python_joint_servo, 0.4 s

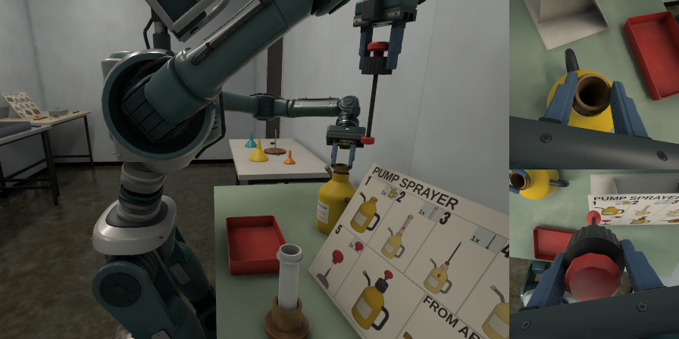R joints 128 24 -96 71 -59 110 -151, 472 -135 481, 0 0 -100, 36 -93 0, 57. L joints 78 28 -75 68 121 -86 100, 508 62 214, -33 -63 -71, -89 46 0, 37. Torso joints 426. Base. Camera 132 -750 448, 14 95 -29, 99 -14 1
right.servo_j([2.237, 0.425, -1.684, 1.239, -1.034, 1.915, -2.639])
right.gripper.move(0.057)
left.servo_j([1.359, 0.496, -1.318, 1.185, 2.110, -1.495, 1.743])
left.gripper.move(0.037)
torso.move(0.426)
base.move(0.000, 0.000, 0.000)

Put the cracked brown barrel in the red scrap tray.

right.servo_j([2.234, 0.430, -1.685, 1.249, -1.035, 1.909, -2.635])
right.gripper.move(0.046)
left.servo_j([1.502, 0.486, -1.269, 1.177, 2.172, -1.604, 1.855])
left.gripper.move(0.025)
torso.move(0.429)
